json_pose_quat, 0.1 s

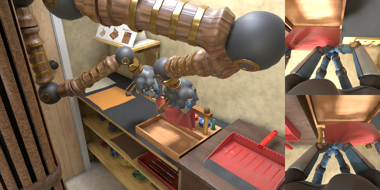R 533 -260 999, 57 10 -82, 53 71 46, 1, tips 0 -8 179, 10 1 179, 0 13 180, -11 4 178. L 532 -71 998, 58 -8 -81, -55 70 -46, 9, tips 0 23 174, 10 8 178, 6 -5 180, -3 4 181. Base. Camera -171 -857 1531, 54 71 -46, 78 -63 -5
{"right": {"position": [0.533, -0.260, 0.999], "rotation": [0.260, 0.347, 0.888, 0.156], "gripper": 0.001, "thumb": [0.000, -0.008, 0.179], "index": [0.010, 0.001, 0.179], "middle": [0.000, 0.013, 0.180], "ring": [-0.011, 0.004, 0.178]}, "left": {"position": [0.532, -0.071, 0.998], "rotation": [0.266, -0.356, 0.882, -0.156], "gripper": 0.009, "thumb": [0.000, 0.023, 0.174], "index": [0.010, 0.008, 0.178], "middle": [0.006, -0.005, 0.180], "ring": [-0.003, 0.004, 0.181]}, "base": [0.000, 0.000, 0.000]}

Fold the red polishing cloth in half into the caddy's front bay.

{"right": {"position": [0.535, -0.276, 0.998], "rotation": [0.260, 0.347, 0.887, 0.155], "gripper": 0.000, "thumb": [0.000, 0.011, 0.166], "index": [-0.017, 0.000, 0.160], "middle": [0.000, -0.017, 0.161], "ring": [0.015, 0.000, 0.160]}, "left": {"position": [0.533, -0.086, 0.997], "rotation": [0.267, -0.356, 0.882, -0.156], "gripper": 0.000, "thumb": [0.000, 0.017, 0.170], "index": [-0.018, 0.000, 0.160], "middle": [0.000, 0.023, 0.160], "ring": [0.028, 0.000, 0.160]}}
